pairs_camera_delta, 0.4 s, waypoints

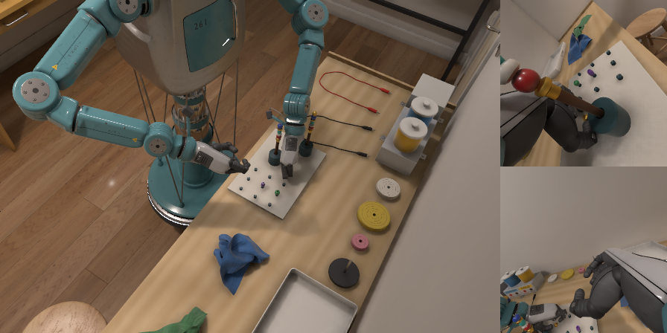R -20 -27 1121, 67 -10 73, 59 67 -45, 15, tips 17 25 106, 17 68 108, 6 43 74. L 119 14 1382, 5 60 80, 14 -80 59, 12, tips 17 -28 107, 17 -66 108, 6 -43 74. Base. Camera 1133, 5 -59 -81

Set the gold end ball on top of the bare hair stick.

R: position x=+0 y=+0 z=+0 grip=+1 thumb thumb_x=+0 thumb_y=+0 thumb_z=+0 index index_x=+0 index_y=+0 index_z=+0 middle middle_x=+0 middle_y=+0 middle_z=+0 | L: position x=+0 y=+3 z=+4 thumb thumb_x=-1 thumb_y=+0 thumb_z=-1 index index_x=+0 index_y=+0 index_z=+0 middle middle_x=+0 middle_y=+0 middle_z=+0 | base forward=+0 left=+0 turn_left=+0.0
